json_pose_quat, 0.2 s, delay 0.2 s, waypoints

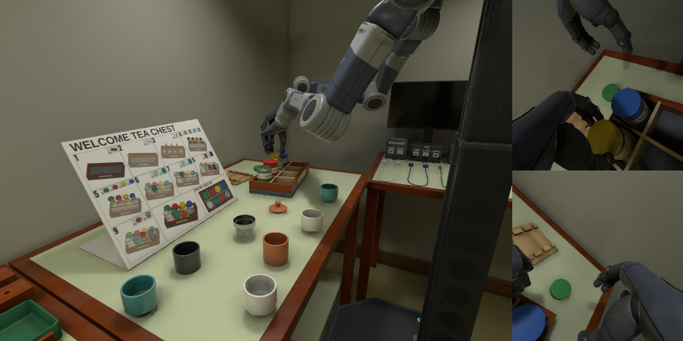R 575 -174 154, 0 0 -100, 99 13 0, 67, tips 15 6 124, 23 88 126, 6 88 125, -10 40 66, -21 39 60. L 507 -46 109, 0 0 -100, -92 38 0, 46, tips 15 -16 124, 24 -77 125, 6 -77 125, -10 -43 56, -22 -41 51. Base. Camera 47 896 368, 48 -82 -30, -87 -50 -3
{"right": {"position": [0.575, -0.174, 0.154], "rotation": [0.001, 0.659, 0.753, -0.002], "gripper": 0.067, "thumb": [0.015, 0.006, 0.124], "index": [0.023, 0.088, 0.126], "middle": [0.006, 0.088, 0.125], "ring": [-0.010, 0.040, 0.066], "little": [-0.021, 0.039, 0.060]}, "left": {"position": [0.507, -0.046, 0.109], "rotation": [0.001, 0.556, -0.831, -0.001], "gripper": 0.046, "thumb": [0.015, -0.016, 0.124], "index": [0.024, -0.077, 0.125], "middle": [0.006, -0.077, 0.125], "ring": [-0.010, -0.043, 0.056], "little": [-0.022, -0.041, 0.051]}, "base": [0.000, 0.000, 0.000]}

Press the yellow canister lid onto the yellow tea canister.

{"right": {"rotation": [0.000, 0.654, 0.756, -0.001], "gripper": 0.068, "thumb": [0.015, 0.005, 0.124], "ring": [-0.010, 0.040, 0.065]}, "left": {"position": [0.506, -0.046, 0.093], "gripper": 0.032, "thumb": [0.019, -0.058, 0.110], "index": [0.022, -0.054, 0.120], "middle": [0.005, -0.056, 0.118], "little": [-0.021, -0.041, 0.052]}}
